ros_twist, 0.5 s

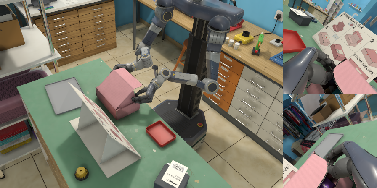R 608 -116 102, 92 23 -32, 25 -97 0, 0, tips 15 39 124, 25 55 126, 7 54 125, -10 43 56, -22 42 51. L 640 101 100, 81 -50 -32, -53 -85 0, 0, tips 15 -39 124, 25 -54 125, 6 -54 125, -10 -43 56, -22 -42 51. Base. Camera 1345 864 1068, -53 -53 -67, -72 69 3

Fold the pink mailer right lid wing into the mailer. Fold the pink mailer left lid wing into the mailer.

right_twist: {linear: {x: -0.002, y: 0.000, z: -0.010}, angular: {x: 0.01, y: -0.04, z: 0.01}}
right_gripper: {position: 0.000}
right_thumb: {thumb_x: 0.000, thumb_y: -0.021, thumb_z: 0.008}
right_index: {index_x: 0.004, index_y: 0.012, index_z: 0.005}
right_middle: {middle_x: 0.000, middle_y: 0.007, middle_z: 0.004}
right_ring: {ring_x: 0.000, ring_y: 0.000, ring_z: 0.000}
right_little: {little_x: 0.000, little_y: 0.000, little_z: 0.000}
left_twist: {linear: {x: -0.003, y: 0.001, z: -0.011}, angular: {x: -0.01, y: -0.03, z: 0.00}}
left_gripper: {position: 0.000}
left_thumb: {thumb_x: -0.001, thumb_y: 0.018, thumb_z: 0.007}
left_index: {index_x: 0.003, index_y: -0.009, index_z: 0.004}
left_middle: {middle_x: 0.001, middle_y: -0.010, middle_z: 0.005}
left_ring: {ring_x: 0.000, ring_y: 0.000, ring_z: 0.000}
left_little: {little_x: 0.000, little_y: 0.000, little_z: 0.000}
cmd_vel: {linear: {x: 0.000, y: 0.000}, angular: {z: 0.000}}
